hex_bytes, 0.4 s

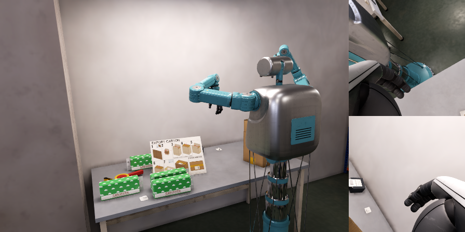R 727 109 1887, -6 100 7, -66 -9 75, 78, tips 15 0 124, 21 93 125, 4 93 125. L 271 324 1681, -22 91 34, -50 -41 77, 67, tips 15 -6 125, 21 -87 125, 4 -88 126. Base. Camera 1607, -1 21 98, 100 5 0

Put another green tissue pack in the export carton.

8008008008008008003018008008008008008008008008008008008008008008004F780080080080080080080080080080AE7C800
